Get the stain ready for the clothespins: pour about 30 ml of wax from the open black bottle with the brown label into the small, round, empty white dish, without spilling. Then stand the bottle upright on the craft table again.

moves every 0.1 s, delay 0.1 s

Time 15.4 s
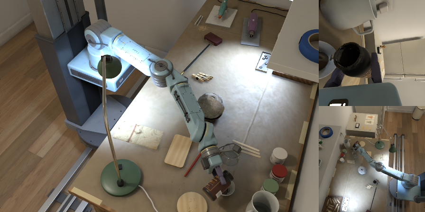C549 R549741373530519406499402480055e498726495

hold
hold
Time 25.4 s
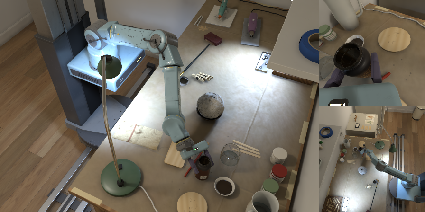C549 R530756392543541419412500453055e499694503

hold
R500500500500500500516
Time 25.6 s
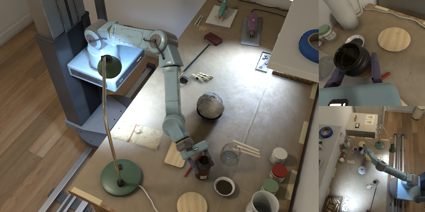C549 R530756392543541419412500453055e499694503

hold
hold
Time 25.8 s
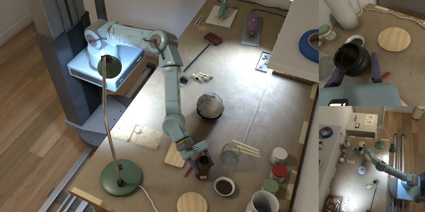C549 R530756392543541419412500453058e499694503

hold
hold
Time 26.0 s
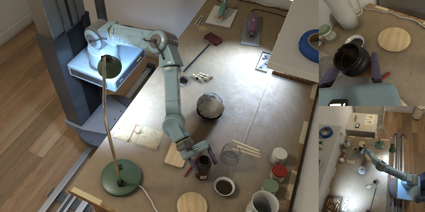C549 R530756392543541419412500453071e499694503

hold
R498500501
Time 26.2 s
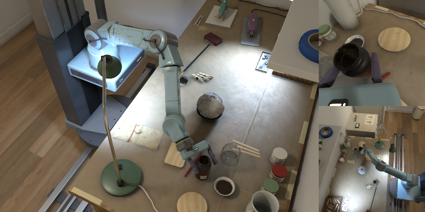C549 R530756392543541419412500453071e499694503

R494500503
R490496510
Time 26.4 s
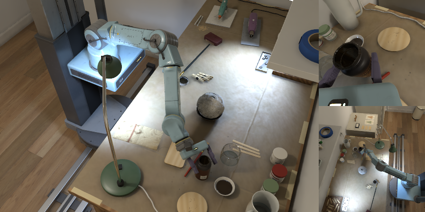C549 R530756393543541419412500453071e499694503

R486488521
R485479528
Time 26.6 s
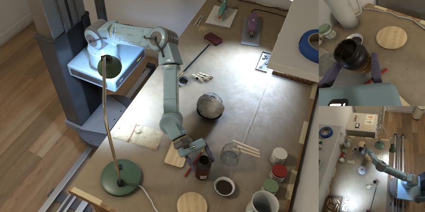C549 R527755396543541419412500453071e500692505

R484473528
R486472525
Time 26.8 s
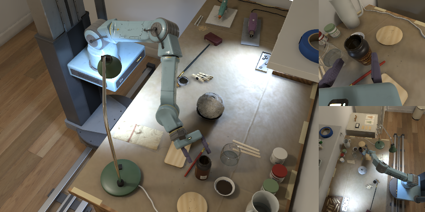C549 R524749402543541419412500453071e500685510

R487470523
R490472519
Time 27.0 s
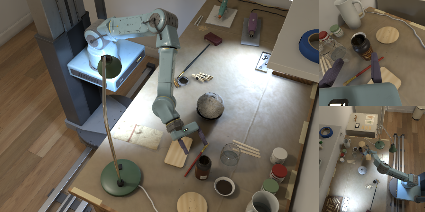C549 R521743408543541419412500453071e499678515

R493480512
R496489506
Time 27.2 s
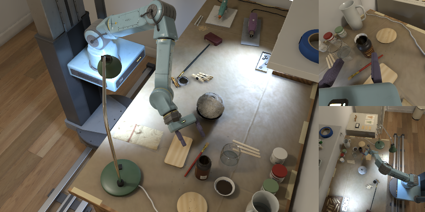C549 R519737412543541419412500453071e497671519

hold
hold
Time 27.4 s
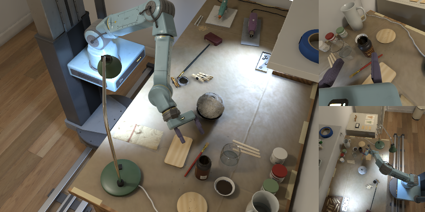C549 R518735413543541419412500453071e496668521

hold
hold
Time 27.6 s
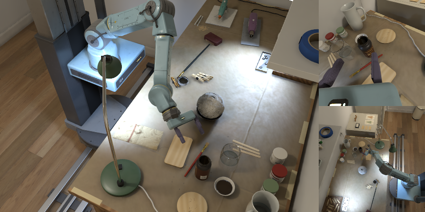C549 R518736413543541419412500453071e496668521

hold
hold
